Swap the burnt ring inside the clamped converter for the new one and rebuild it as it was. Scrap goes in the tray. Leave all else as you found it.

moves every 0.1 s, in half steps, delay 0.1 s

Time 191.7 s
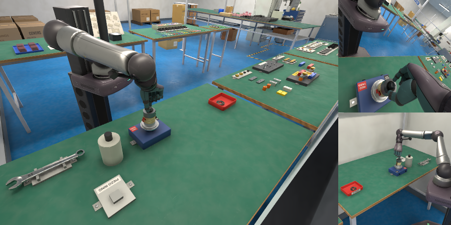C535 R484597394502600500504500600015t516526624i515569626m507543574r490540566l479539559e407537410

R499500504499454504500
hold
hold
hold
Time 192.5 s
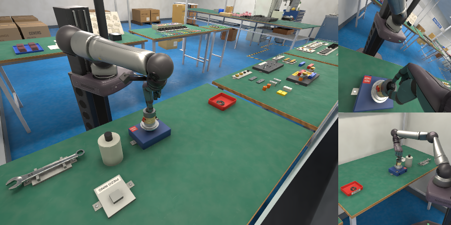C535 R484597395500600501469499595011t516528625i515564626m507543574r490540566l479539559e417540409

R500498502498522500500t500506500i501494500
R498498502498554500500t500506499i500499499
R498498502500592500500i501494498
R498500502500620500500t502510497i502488496m500500498r500500498l500500498
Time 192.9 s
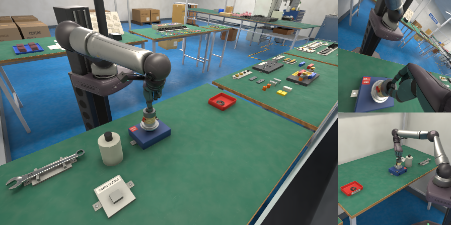C535 R484597395500600500485500599007t514531625i516562626m507544574r490540566l479539559e417537410

R498498502500640500500t503516494i503482494m500500497r500500497l501500497
R498498502500648498500t503518494i503481493m500500497
R498498502500650498500m500500497r500500497l501501497
R498498502500650498500t504517494m500500497r500500497e423408600
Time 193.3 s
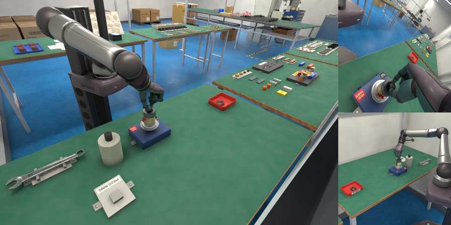C535 R484597395500600499560501580005t514532624i516561626m507544571r490540563l479539557e401528417

R498498502500650498500m500500497l500500498
R498498502500650498500m500500497r500500497l500500498
R497500504498650498500
R497500504498644500500i502482494m500500497r499500497l500501498
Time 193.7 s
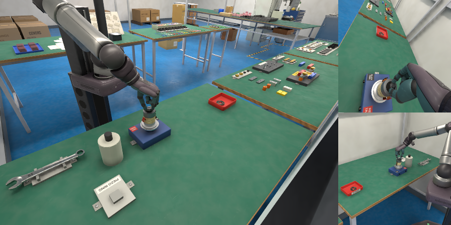C535 R484597395499600501600501505005t514532624i516561625m507544567r491540560l479540554e392511435

R497500504498620500500
R498498502498590498500m500500497r500501498l500501498
R498498502498570498500
R498498502498562500500
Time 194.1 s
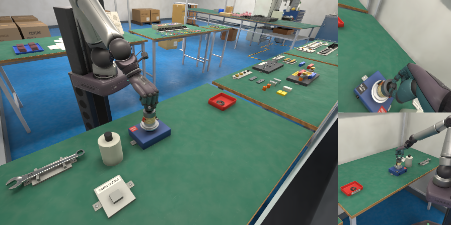C535 R484597395500600501581500441005t514532624i515560626m507544564r490541557l479541552e407496458

R497498504498558500500t504518494m500501499r499501499l500501499
R497498504500558500500
R499498504500558500500
R499498504500560502500r500502499
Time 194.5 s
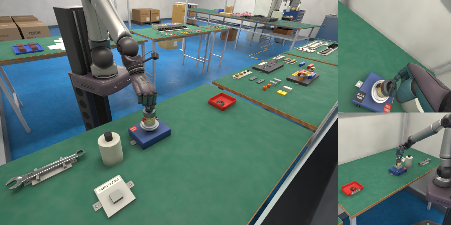C535 R484597395500600500556500417006t515532624i515561626m507545563r490542556l478542551e418494469

R499498504500560502500
R500498502500564502500
R500500502500582502500
R500500502500602502500
